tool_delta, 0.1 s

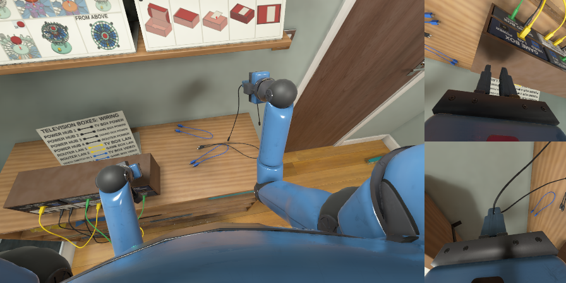R 129 435 524, -23 53 82, 8 85 -53, 2. L -315 647 253, -20 88 42, -91 0 -42, 22. Base. Camera 873, 0 85 53, 100 0 0

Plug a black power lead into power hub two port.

R499499497501499499498 L500500500 B500500500
